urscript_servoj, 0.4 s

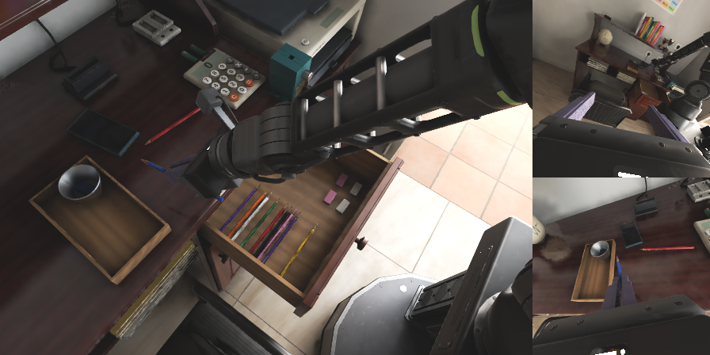R joints 44 -2 -40 127 145 9 35, 150 -719 272, 20 -65 -73, -98 -16 -13, 6. L joints 57 38 65 99 12 69 98, 477 75 431, -13 -90 -42, -97 3 23, 110. Torso joints 535. Camera 305 -449 792, -41 -24 -88, -59 81 5
servoj([0.7608, -0.0271, -0.6896, 2.2130, 2.5367, 0.1596, 0.6047]) # right
rq_move(241) # right
servoj([0.9978, 0.6661, 1.1425, 1.7257, 0.2029, 1.2017, 1.7077]) # left
rq_move(0) # left
set_torso([0.535])

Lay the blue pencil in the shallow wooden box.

servoj([0.8128, 0.1612, -0.5002, 1.9567, 2.5409, 0.0614, 0.7910]) # right
rq_move(247) # right
servoj([0.9969, 0.6669, 1.1421, 1.7250, 0.2027, 1.2028, 1.7079]) # left
